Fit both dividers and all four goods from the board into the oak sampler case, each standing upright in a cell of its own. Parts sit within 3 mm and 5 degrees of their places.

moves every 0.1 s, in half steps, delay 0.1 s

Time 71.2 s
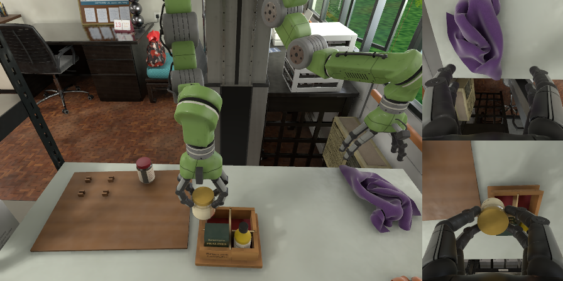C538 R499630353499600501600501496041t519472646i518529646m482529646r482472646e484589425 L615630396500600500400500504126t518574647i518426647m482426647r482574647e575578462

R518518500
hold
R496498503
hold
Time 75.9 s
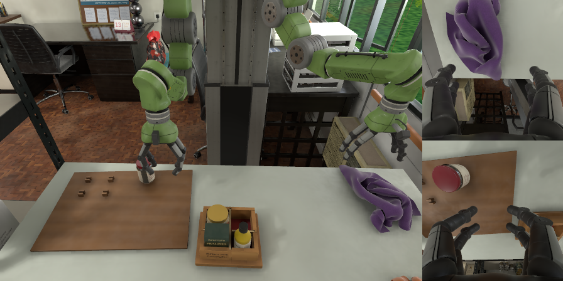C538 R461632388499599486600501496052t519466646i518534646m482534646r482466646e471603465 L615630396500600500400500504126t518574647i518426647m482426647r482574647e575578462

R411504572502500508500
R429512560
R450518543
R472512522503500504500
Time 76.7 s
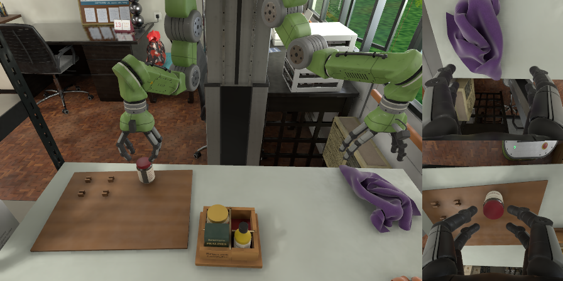C538 R444634401495599487600505496052t519466646i518534646m482534646r482466646e473604474 L615630396500600500400500504126t518574647i518426647m482426647r482574647e575578461

R498510500505500497500t500504500i500495500m500495500r500505500
R498520500511500496500
R498524498513500495500t500502500i500497500r500503500
R498526500513500495500t500508499i500489498m500489498r500511498
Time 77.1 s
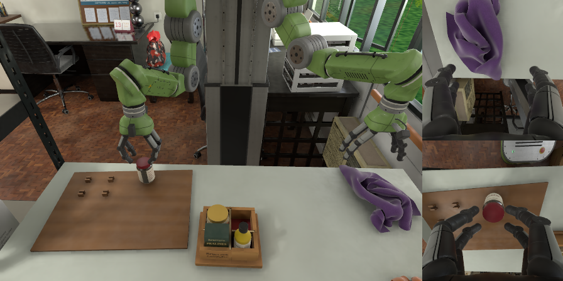C538 R444639400498600495600502497044t519470646i518529646m482529646r482471646e472604471 L615630396500600500400500504126t518574647i518426647m482426647r482574647e575578461

R498520500511500496500t500501500i500498500m500498500r500502500
R500514502507500496500t500506499i500491498m500491498r500509498
R500508502t500497501i500505501m500505501r500495501
Ri500505501
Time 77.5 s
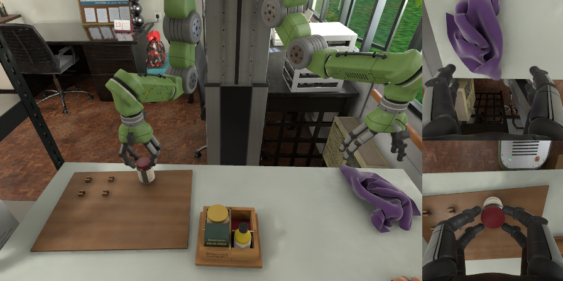C538 R444642400500600500600500497034t519474646i518524645m482523645r482477645e471604469 L615630396500600500400500504126t518574647i518426647m482426647r482574647e575578462

R498500502500500500500i500507502m500507502
Rt500503500i500499501m500498501r500502501
Rt500505500i500495500m500495500r500504500
Rr500505500
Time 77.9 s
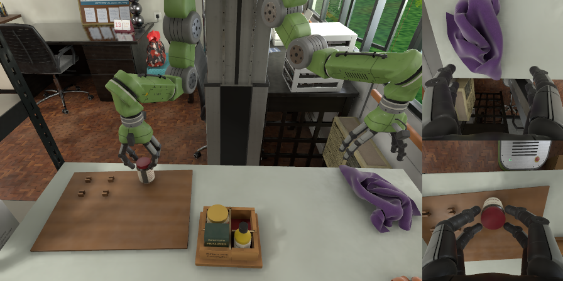C538 R444642400500600500600500497037t519474647i518527647m482526647r482474647e470604469 L615630396500600500400500504126t518574647i518426647m482426647r482574647e575578461

Rt500505500i500494500m500494500r500505500
Rt500505500i500495500m500494500r500505500
Rt500502500i500495500m500499500r500505500
Ri500497499m500497499r500502499
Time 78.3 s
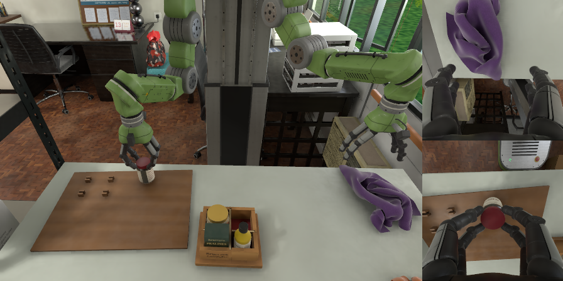C538 R444642400500600500600500497030t519477647i518523647m482524647r482478647e471604469 L615630396500600500400500504126t518574647i518426647m482426647r482574647e575578462

Rt500508497i500488496m500487496r500511496
Rt500515495i500479492m500478492r500519493
Rt500519493i500474489m500473489r500525490
R500498502
Rt499516493
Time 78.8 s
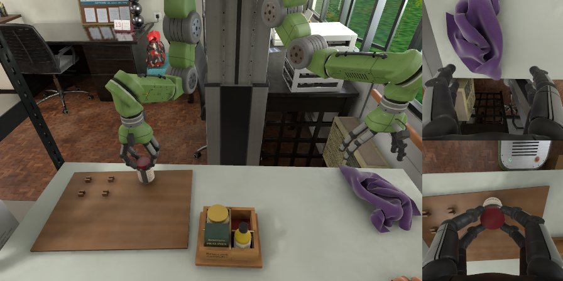C538 R444642400500600500600500497025t520480646i518521646m482521647r482480646e471604469 L615630396500600500400500504126t518574647i518426647m482426647r482574647e575578462

hold
hold
R510480500489500504500
R527460494479500506500
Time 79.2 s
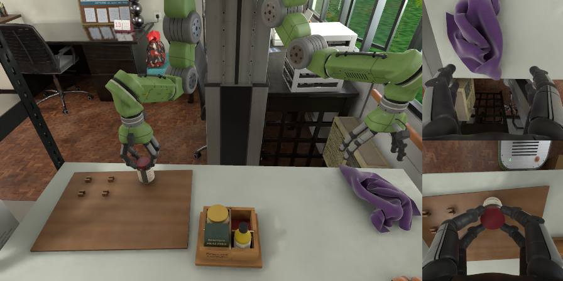C538 R445639400498600495600502496025t519480646i518521646m482521647r482480646e471604470 L615630396500600500400500504126t518574647i518426647m482426647r482574647e575578462

R558458486478500504500
R586468474484500501500
R603476466489500496500e499504494
R607480464494500493500e499502476
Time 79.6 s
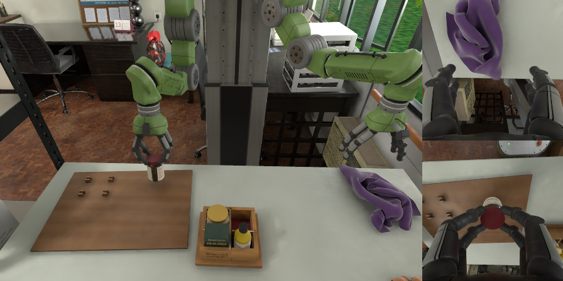C538 R461633395497599485600503496025t519480646i518521646m482521647r482480646e472604473 L615630396500600500400500504126t518574647i518426647m482426647r482574647e575578461

R607482464498500492500e501498463
R604482462500500492500e507494454
R605482464e511492447
R607482464501498494500e519492443
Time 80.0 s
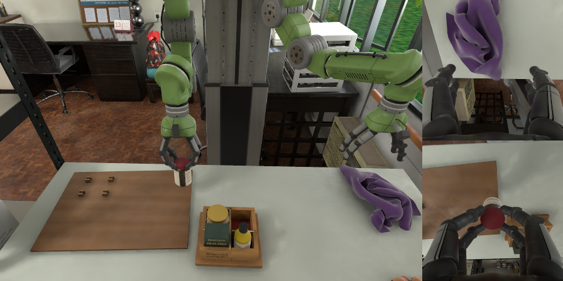C538 R483630386501599485600499496025t519480646i518521646m482521647r482480646e473603464 L615630396500600500400500504126t518574647i518426647m482426647r482574647e575578461

R607480464501498494500
R604482462500498492500
R601482455501500494500
R595482446503500495500
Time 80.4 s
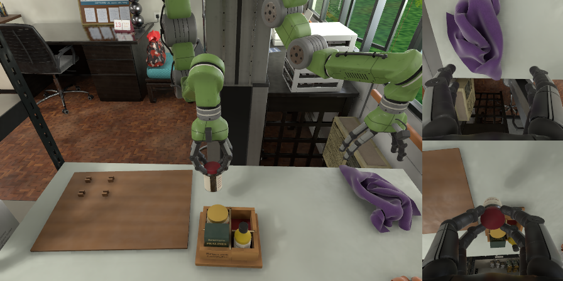C538 R505627378504599485600495497025t519480646i518521646m482521647r482480646e479600452 L615630396500600500400500504126t518574647i518426647m482426647r482574647e575578462

R576482435508500498500
R556486427513500501500
R534492419515500505500
R517498417513500505500
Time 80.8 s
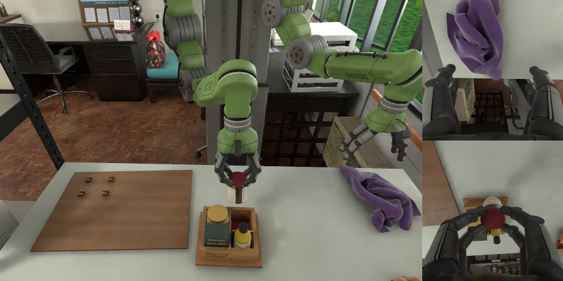C538 R518625361502600496600498496025t519480646i518521646m482521647r482480646e489591433 L615630396500600500400500504126t518574647i518426647m482426647r482574647e575578462

R505508434509500504500
R499518455507500503500
R496514480
R497502495
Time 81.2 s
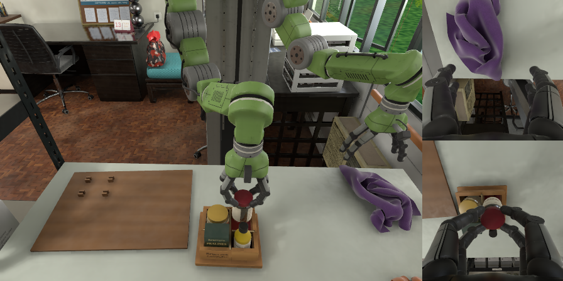C538 R519628352500600501600500496025t519480646i518521646m482521647r482480646e492584422 L615630396500600500400500504126t518574647i518426647m482426647r482574647e575578462

hold
hold
R496502501
R498506498
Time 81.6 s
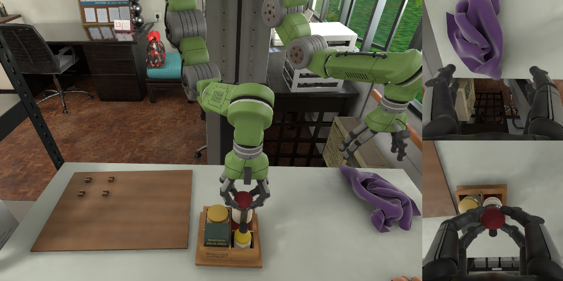C538 R519628352500600500600500496025t519480646i518521646m482521647r482480646e492584422 L615630396500600500400500504126t518574647i518426647m482426647r482574647e575578462

R498512500
R498516502
R498524502
R498532502
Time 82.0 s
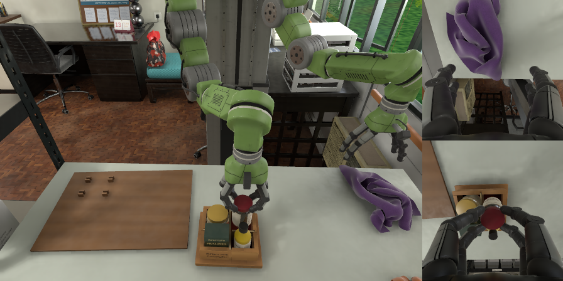C538 R519632352500600500600500496025t519480646i518521646m482521647r482480646e491585423 L615630396500600500400500504126t518574647i518426647m482426647r482574647e575578462

R499534504
R498528502t499515494i501476490m501475489r501524490
R498520502
R498514502
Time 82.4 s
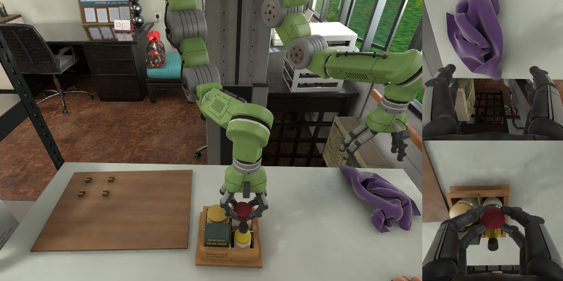C538 R519639352500600500600500496025t519480646i518521646m482521647r482480646e491586424 L615630396500600500400500504126t518574647i518426647m482426647r482574647e575578462

R498506502
hold
Ri501476490m501475489r501524490
Ri501476490m501475489r501524490
Rt499512496i501482494m501481493r501518493
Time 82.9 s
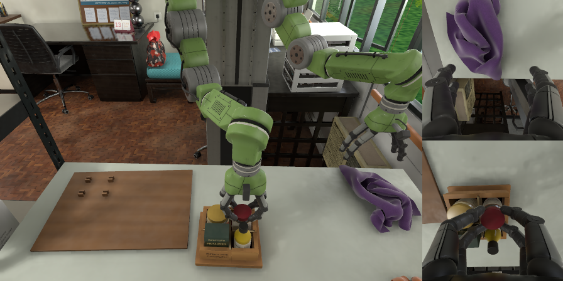C538 R519640352500600500600500496025t519480646i518521646m482521647r482480646e491586424 L615630396500600500400500504126t518574647i518426647m482426647r482574647e575578462

Rt500504499i500494498m500493498r500506498
Rt500499500i500501500m500501500r500499500
Rt500499500m500501500r500499500
Rt500499500i500502500m500502500r500498500
Rt500498500i500502500m500502500r500498500
Rt499495500i500505500m500505500r500495500
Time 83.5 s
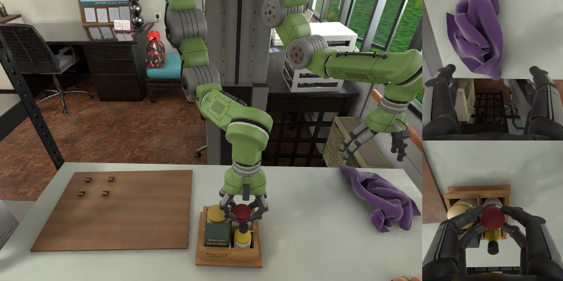C538 R519640352500600500600500496030t520477646i518524646m482523647r482477646e491586424 L615630396500600500400500504126t518574647i518426647m482426647r482574647e575578462

Rt499494500m500506500r500495500
Ri500503500m500504500
Rt499499500m500501500
R498494502
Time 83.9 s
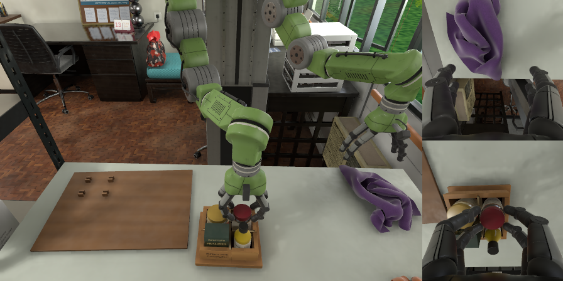C538 R519640352500600500600500496040t519471646i518528646m482529647r482472646e491586424 L615630396500600500400500504126t518574647i518426647m482426647r482574647e575578462

R496474503
R496450503498500498500t500497500i500503500m500503500r500497500
R497422505489500496500t500491500i500509500m500509500r500492500
R496408511482500492500t500486500i500514500m500514500r500486500
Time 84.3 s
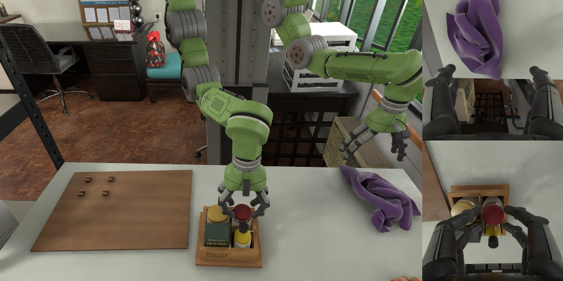C538 R518633352501600498600499496042t518471647i518529647m482529647r482471646e491586425 L615630396500600500400500504126t518574647i518426647m482426647r482574647e575578462

R493416518480500492500t500485500i500515500m500515500r500485500
R490436520485500495500t500490500
R493464516493500497500
hold
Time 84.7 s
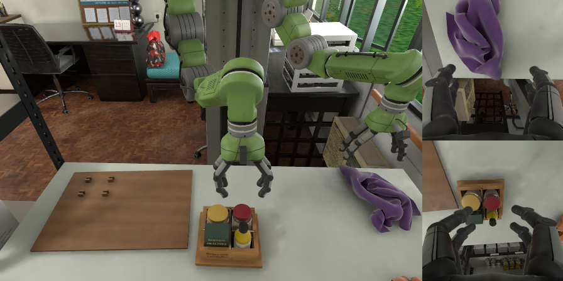C538 R518617355505599485600494497073t518455647i518544647m482544647r482456647e489588429 L615630396500600500400500504126t518574647i518426647m482426647r482574647e575578462

hold
hold
hold
hold
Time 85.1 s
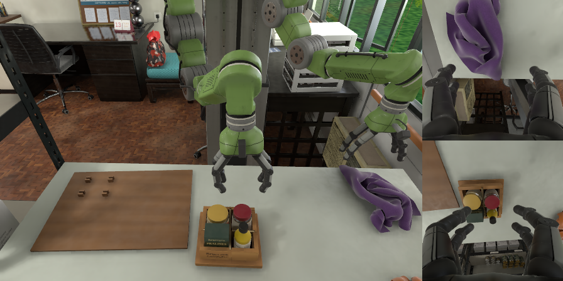C538 R518617355506599486600494497074t518455647i518545647m482545647r482455646e489588429 L615630396500600500400500504126t518574647i518426647m482426647r482574647e575578462

hold
hold
hold
hold
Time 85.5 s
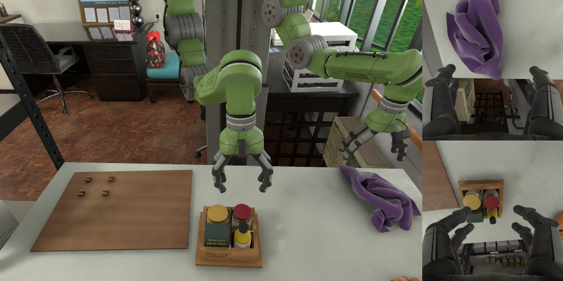C538 R518617355506599486600494497074t518455647i518545647m482545647r482455646e489588429 L615630396500600500400500504126t518574647i518426647m482426647r482574647e575578462

hold
hold
hold
hold
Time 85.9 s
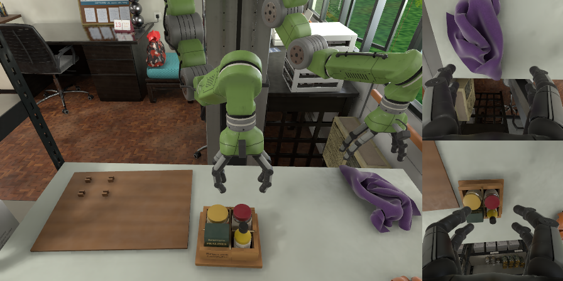C538 R518617355506599486600494497074t518455647i518545647m482545647r482455646e489588429 L615630396500600500400500504126t518574647i518426647m482426647r482574647e575578462

hold
hold
hold
hold
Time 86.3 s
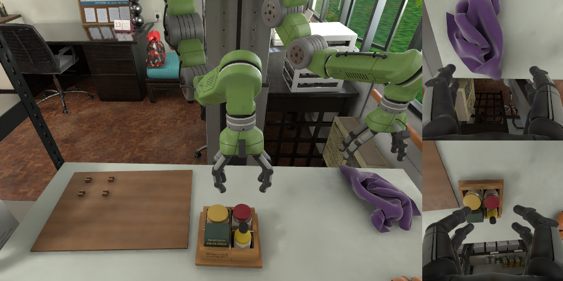C538 R518617355506599486600494497074t518455647i518545647m482545647r482455646e489588429 L615630396500600500400500504126t518574647i518426647m482426647r482574647e575578462

hold
hold
hold
hold
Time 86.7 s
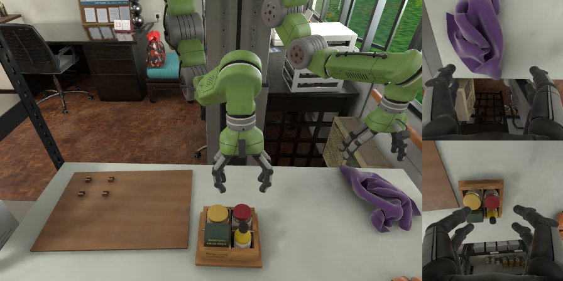C538 R518617355506599486600494497074t518455647i518545647m482545647r482455646e489588429 L615630396500600500400500504126t518574647i518426647m482426647r482574647e575578462

done
